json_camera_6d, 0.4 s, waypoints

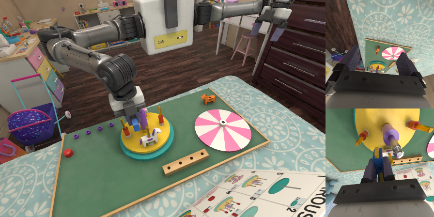R -99 32 490, 9 73 68, 93 -32 21, 19. L 462 -334 662, -13 78 61, 40 60 -69, 94. Base. Camera 542, -9 -73 -68
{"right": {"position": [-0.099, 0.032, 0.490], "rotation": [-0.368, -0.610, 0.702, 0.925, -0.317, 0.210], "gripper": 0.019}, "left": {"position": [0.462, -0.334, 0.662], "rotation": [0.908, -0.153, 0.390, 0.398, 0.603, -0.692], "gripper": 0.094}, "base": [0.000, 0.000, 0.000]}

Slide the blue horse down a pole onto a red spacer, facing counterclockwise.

{"right": {"position": [-0.153, 0.021, 0.519], "rotation": [-0.368, -0.610, 0.702, 0.925, -0.316, 0.210], "gripper": 0.009}, "left": {"position": [0.462, -0.335, 0.662], "rotation": [0.908, -0.152, 0.390, 0.398, 0.603, -0.692], "gripper": 0.094}, "base": [0.000, 0.000, 0.000]}
